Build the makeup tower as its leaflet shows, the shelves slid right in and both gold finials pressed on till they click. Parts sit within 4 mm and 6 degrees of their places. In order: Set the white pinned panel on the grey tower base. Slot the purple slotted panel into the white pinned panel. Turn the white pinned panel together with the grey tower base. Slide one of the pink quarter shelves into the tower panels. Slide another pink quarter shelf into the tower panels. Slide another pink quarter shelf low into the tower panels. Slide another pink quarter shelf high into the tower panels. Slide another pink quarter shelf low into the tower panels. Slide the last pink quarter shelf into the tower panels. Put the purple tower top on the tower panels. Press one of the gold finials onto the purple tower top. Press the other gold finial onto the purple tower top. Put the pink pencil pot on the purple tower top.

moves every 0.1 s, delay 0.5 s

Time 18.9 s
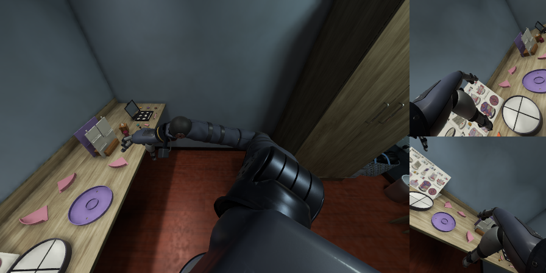C543 R434604338458591504410458508096t515488623i524605624m506606625r490540566l479539560e554598344 L353603233468591527569542441096t515512623i524395624m506394625r490460566l479461560e408583131 E446543

R499499499 L500500498 B501500494
B506500499
B517500500
B529500500
B540500501
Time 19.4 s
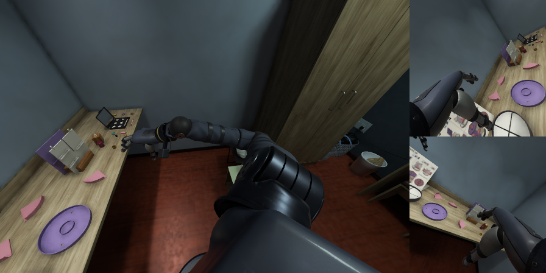C543 R434604338458591504410458508096t515488623i524605624m506606625r490540566l479539560e551598345 L353603232468591527569542441096t515512623i524395624m506394625r490460566l479461560e410583129 E446543

B549500501
R497502502 L497502502 B557500500
B561500500
B563500500
B564500500
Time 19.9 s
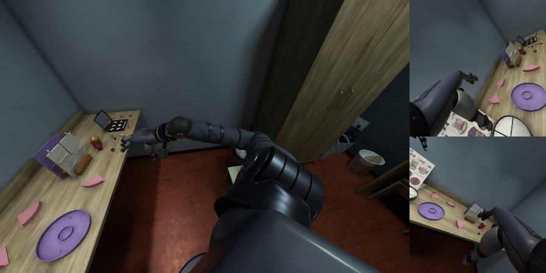C543 R434603338458591504410457508096t515488623i524605624m506606625r490540566l479539560e547598348 L353602232468590528569543441096t515512623i524395624m506394625r490460566l479461560e407583131 E445543

B562500500
B556500500
B549500500
B540500500
B529500500
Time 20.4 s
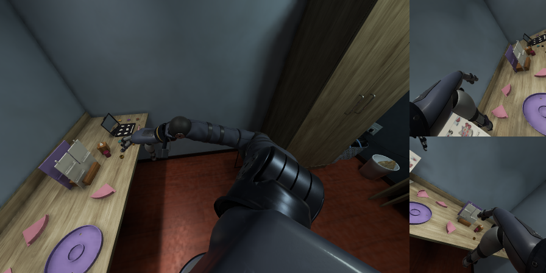C543 R434604338458591504410458508096t515488623i524605624m506606625r490540566l479539560e548598347 L353603232468591528569542441096t515512623i524395624m506394625r490460566l479461560e408583131 E446543

B517500500
B507500501
B501500507
B499500518
B499500531
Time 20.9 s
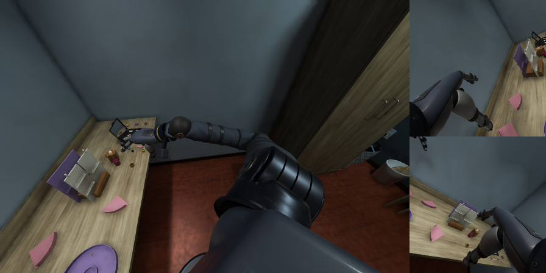C543 R434604337458591504410458508096t515488623i524605624m506606625r490540566l479539560e551598345 L353603232468591527569542441096t515512623i524395624m506394625r490460566l479461560e410583129 E446543

R498500499 L498501499500499500500 B500500542
R497501499 L498501499 B500500551
R498500499 B500500559
L501500498 B500500566
B500500571
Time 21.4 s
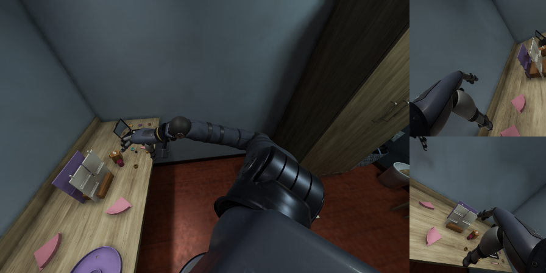C543 R434604338458591504410458508096t515488623i524605624m506606625r490540566l479539560e548598346 L353602232468591527569542441096t515512623i524395624m506394625r490460566l479461560e411583127 E446543

R500500499 B500500575
B500500577
B500500577
B500500575
L501499499 B500500572
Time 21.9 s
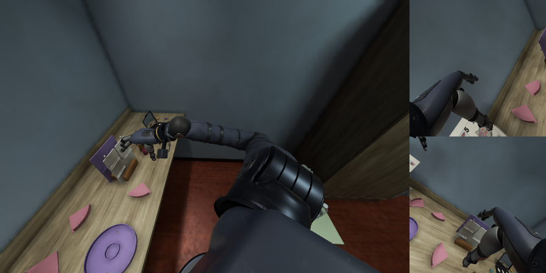C543 R434604337458591504410458508096t515488623i524605624m506606625r490540566l479539560e547598346 L353603232468591527569542441096t515512623i524395624m506394625r490460566l479461560e414583126 E446543

B500500567
B500500559
L500500501 B500500551
R501500501 B500500542
L500499502 B500500531
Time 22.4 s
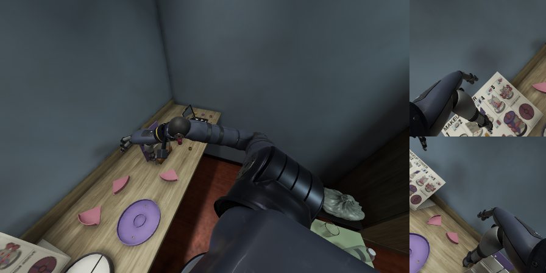C543 R434604337458591504410458508096t515488623i524605624m506606625r490540566l479539560e547598346 L353603232468591527569542441096t515512623i524395624m506394625r490460566l479461560e414582126 E446543

B500500519
R501500501 L501500501 B500500508
R502500501 L501501501
hold
hold
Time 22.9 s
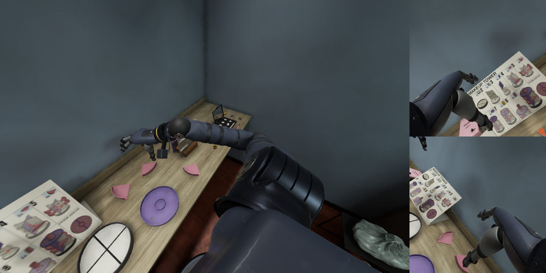C543 R434604337458591504410458508096t515488623i524605624m506606625r490540566l479539560e549598346 L353603232468591527569542441096t515512623i524395624m506394625r490460566l479461560e412583128 E446543

hold
hold
R504501510501502500500t500507501i500489501m500493500
R509502522502504500500t500512501i500485501m500488500
R513502533503506500500t500512501i500487500m500488500
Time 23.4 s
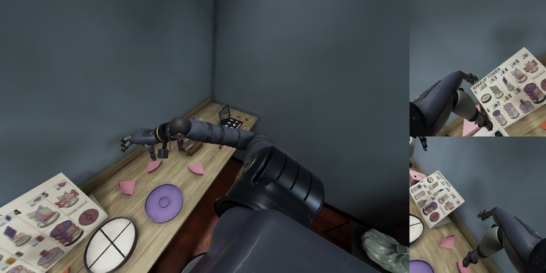C543 R434604337458591504410458508096t515488623i524605624m506606625r490540566l479539560e551598345 L353603232468591527569542441096t515512623i524395624m506394625r490460566l479461560e411583129 E446543

R515503539504507500500t500513500i500489500m500488500
R517504543504508500500t500512500i500488500m500488500
R517504545504508500500t500513500i500487500m500488500
R518504546504509499500t500512500i500488500m500488500
R518504546504509498500t500511500i500488500m500488500
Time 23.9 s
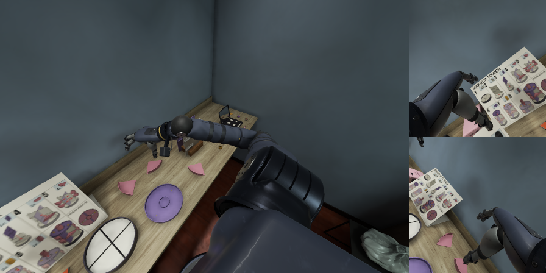C543 R437605344458591508410458511083t515497624i524593626m506598625r490540566l479539560e556595345 L353603232468591527569542441096t515512623i524395624m506394625r490460566l479461560e411583129 E446543

R519504546502509497500t500510500i500495500m500488500
R521504545501509496500t500509500i500495500m500493500
R523503544499509494500t500503500i500497500m500495500
R524503543497510493500t500503500m500497500
R525503543494510492500t500503499i500498499m500497499
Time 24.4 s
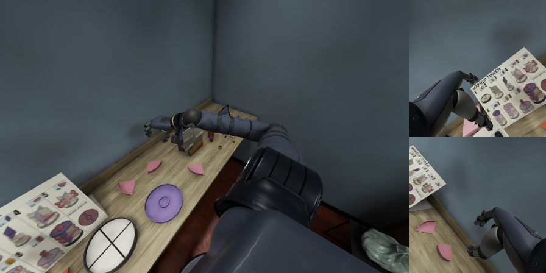C543 R446607369461590520412457522047t515515624i524575625m506579625r490540566l479539560e565586345 L353603232468591527569542441096t515512623i524395624m506394625r490460566l479461560e411583129 E446543

R527504542492510491500t501514497i499493499m500493498r500501498l500501498
R528503542490510490500t500503500i500498500m500498500r500501500l500501500
R529505541489510490500t501509498i499495499m500495499r500500498l500501499
R528510539489510491500t499494501i501504500m501503501r500500501l500500501
R525517536489509491500
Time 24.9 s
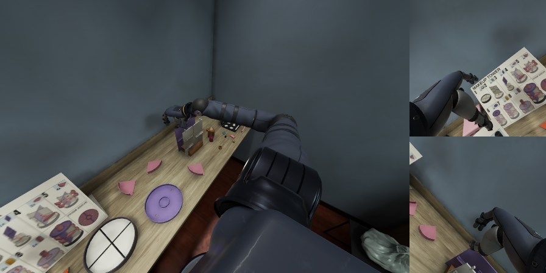C543 R459609393475594524414467538029t515524624i524568625m506568625r490540566l479539560e567576348 L353603232468591527569542441096t515512623i524395624m506394625r490460566l479461560e411583129 E446543

R518526526492507493500i501504501
R511532515495504496500t500497501
R506529506
R502520502
R501510500
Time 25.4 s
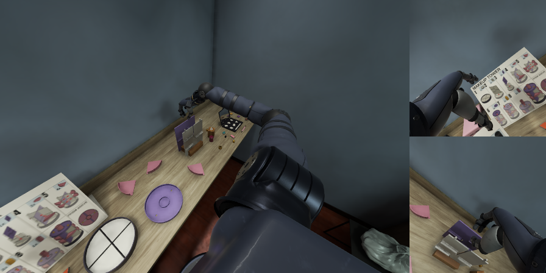C543 R475613415495600507419492558019t515531623i523565624m506565625r490540565l478539559e559578352 L353603232468591527569542441096t515512623i524395624m506394625r490460566l479461560e411583129 E446543

R500503500
hold
hold
hold
hold
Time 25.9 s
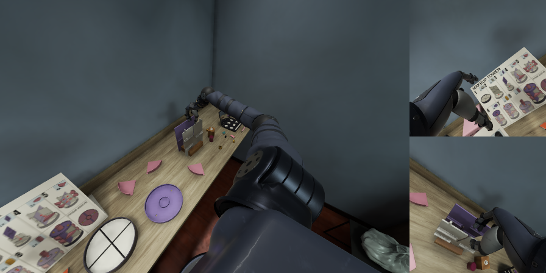C543 R479627421500600500422500562026t515526624i524567625m507567625r490541566l478539559e555583351 L353603232468591527569542441096t515512623i524395624m506394625r490460566l479461560e411583129 E446543

R500510500
R499519500
R499522500
R499520500
R500518500
R500514500
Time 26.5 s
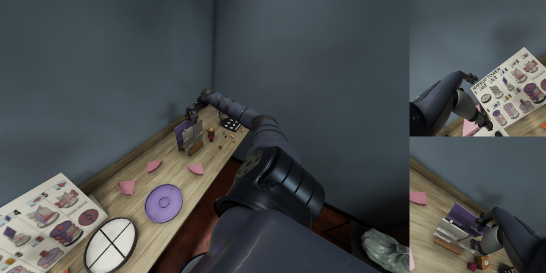C543 R479628421500600500422500562026t515526624i524567625m507567625r490541566l478539559e555584351 L353603232468591527569542441096t515512623i524395624m506394625r490460566l479461560e411583129 E446543

R501508500
hold
hold
hold
hold
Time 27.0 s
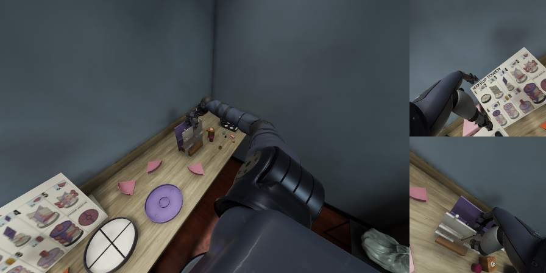C543 R479639421500600500422500562026t515526624i524567625m507567625r490541566l478539559e553588350 L353603232468591527569542441096t515512623i524395624m506394625r490460566l479461560e411583129 E446543

hold
R499499500
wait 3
Rt500506500i500495500m500495500
hold
Ri500495500m500495500
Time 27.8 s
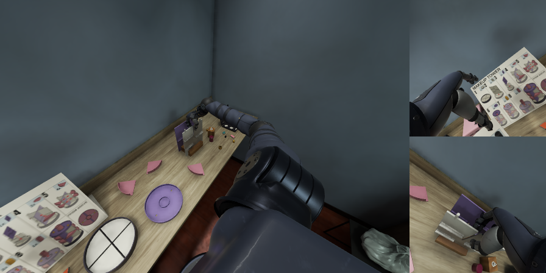C543 R479639421500600500422500562026t515526624i524567625m507567625r490541566l478539559e553588350 L353603232468591527569542441096t515512623i524395624m506394625r490460566l479461560e411583129 E446543

Rt500505500i500495500m500495500
Rt500504500i500495500m500495500
Rt500504500i500495500m500495500
Rt500505500i500495500m500495500
Rt500505500i500495500m500495500
Rt500505500i500494500m500495500
Rt500501500i499497500m499499500
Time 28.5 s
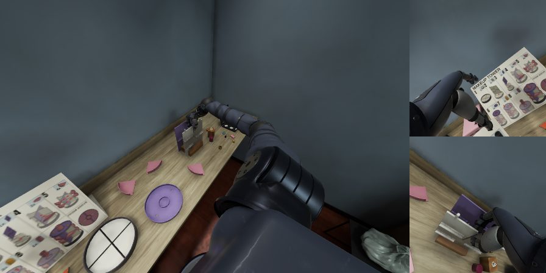C543 R479639421500600500422500562010t515534624i524559626m507559625r490541566l478539559e553588350 L353603232468591527569542441096t515512623i524395624m506394625r490460566l479461560e411583129 E446543

Rt501508497i499497498m499497498r500500499l501500499
Rt501515494i498495497m499495496r500500497l501500497
Rt502518493i498493497m499493496
Rr500500497
R500493499i498491496m500492496r500500497l500500498 L500493500
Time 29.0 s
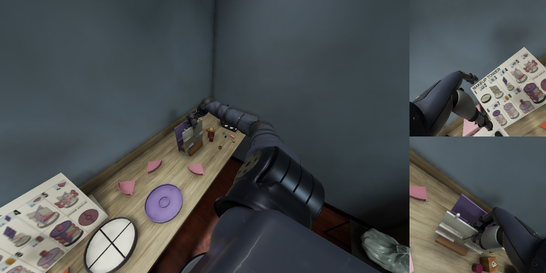C543 R479639421500600500422500562001t515538625i525554626m507554626r490541566l478539559e553588350 L353603232468591527569542441096t515512623i524395624m506394625r490460566l479461560e411583129 E446543

R500482499l500500498 L500480500
R500473500r500500497l500501498 L500469499
R500470500i498492497r500500497l501501498 L501462499
R500468500 L500464500
R500464500500500501500r500501497l500501498 L500473500
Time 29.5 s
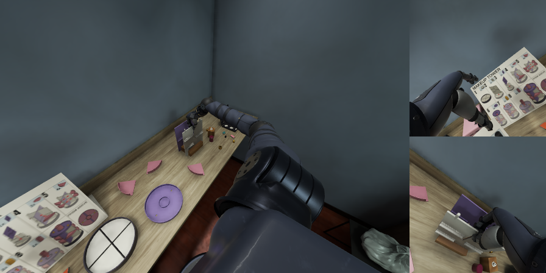C543 R479639421500600500422500562000t515540624i524554626m506554625r490540563l479539557e553588350 L353602232468591527569542441096t515512623i524395624m506394625r490460566l479461560e410583129 E446543

R495468491501500501500 L499484500
R486476475501500501500 L500493500
R478486461500499501500r499501499l500501499
R475493456
R473498454500499500500
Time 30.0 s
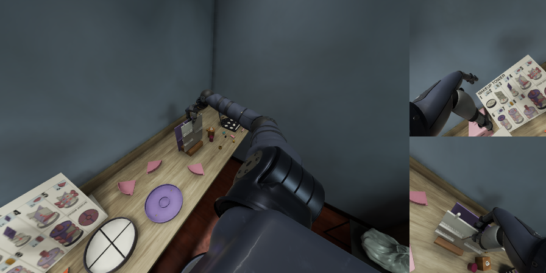C543 R479625421500600500422500562000t515540624i524554625m507553625r491540559l479540553e555582352 L353585232468591527569542441096t515512623i524395624m506394625r490460566l479461560e406576130 E446543

R473500454r500501499l500500499
R473500454499499500500
R473499454
R473499454500498500500
R473499454
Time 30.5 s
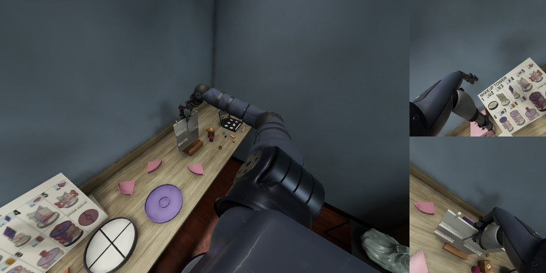C543 R469616404498600502421497562000t515540624i524554625m507553625r490542556l478542552e558580351 L353583232468591527569542441096t515512623i524395624m506394625r490460566l479461560e405576131 E446543

R473499454
R473499454499499500500
R473499454
R473499454500498500500
R473499454
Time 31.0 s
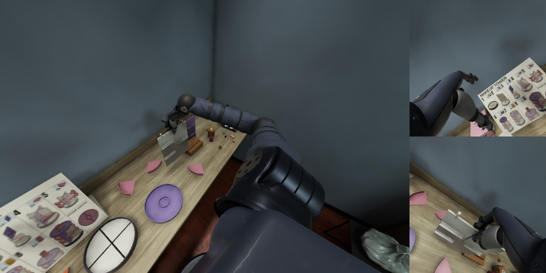C543 R454616379498600502420498560000t515540624i524554625m507553625r490543556l478542551e551588351 L353583232468591527569542441096t515512623i524395624m506394625r490460566l479461560e405576131 E446543

R473499454500499500500
R473499454500499500500
R474500454
R474499454500499500500
R473499454500498500500
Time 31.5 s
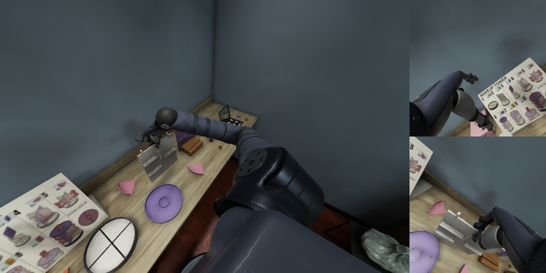C543 R439616353498600501419498558000t515540624i524554625m507553625r490543556l478542551e533598349 L353583232468591527569542441096t515512623i524395624m506394625r490460566l479461560e405576131 E446543

R473499453
R474500453500499500500e458504480
R473499454e460502479
R473499455500499501500e460501476
R474499454e462499475
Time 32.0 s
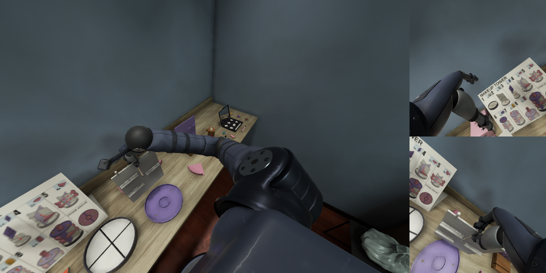C543 R425616328498600501418498557000t515540624i524554625m507553625r490543556l478542551e509606341 L353583232468591527569542441096t515512623i524395624m506394625r490460566l479461560e405576131 E446543

R474499454500498500500e462488482
R475502456e464478490
R477508460e469477492
R482515468e479488488 L500500500500501500500
R488522479499499501500e492502488
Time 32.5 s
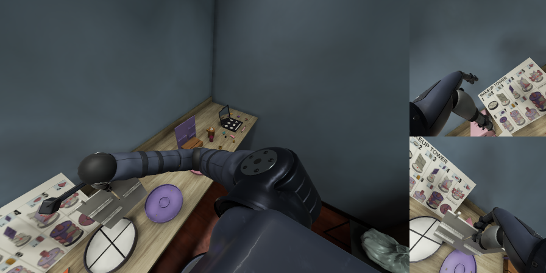C543 R410616303498600502417497555000t515540624i524554625m507553625r490543556l478542551e487607329 L353583232468591527569542441096t515512623i524395624m506394625r490460566l479461560e405576131 E446543

R494525489 L501499500
R499524496
R500516499500500500500
R501507500
hold
